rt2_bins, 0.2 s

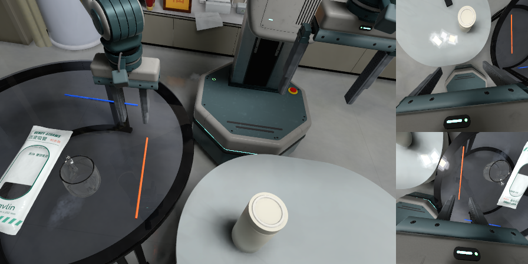R 526 -407 187, -1 0 -100, 8 -100 0, 43. L 522 -19 342, 0 0 -100, 0 -100 0, 128. Camera 934 -247 675, -62 0 -78, -11 99 9

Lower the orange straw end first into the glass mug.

0 148 135 100 127 129 132 203 128 128 128 128 128 128 0
